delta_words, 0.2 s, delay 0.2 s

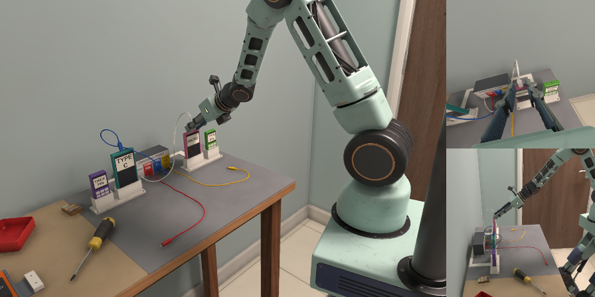R -113 418 1119, -56 60 57, 71 -1 70, 28. Camera 574, -2 41 91, 100 4 0

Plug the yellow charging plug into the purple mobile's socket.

R right 15 up 4 near 13 tipaway 4 ccw 6 tipright 5
